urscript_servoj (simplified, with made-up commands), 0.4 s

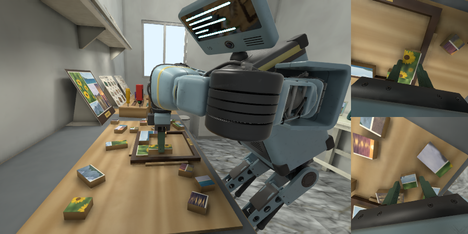R joints 144 51 -117 126 -83 74 -57, 419 -221 39, -1 0 -100, -79 -61 0, 51. L joints 123 37 -89 114 91 -91 -103, 457 138 56, 0 0 -100, -1 100 0, 38. Torso joints 339. Base. Camera 488 651 291, -15 -96 -25, -99 14 4
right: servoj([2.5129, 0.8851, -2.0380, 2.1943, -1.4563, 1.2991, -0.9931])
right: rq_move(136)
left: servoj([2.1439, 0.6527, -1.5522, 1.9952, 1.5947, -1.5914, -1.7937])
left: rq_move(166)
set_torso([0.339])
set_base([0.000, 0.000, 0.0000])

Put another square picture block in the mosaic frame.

right: servoj([2.4978, 0.8883, -2.0454, 2.1977, -1.4846, 1.2854, -0.9869])
right: rq_move(178)
left: servoj([2.1161, 0.6552, -1.5660, 1.9964, 1.5619, -1.5728, -1.7953])
left: rq_move(184)
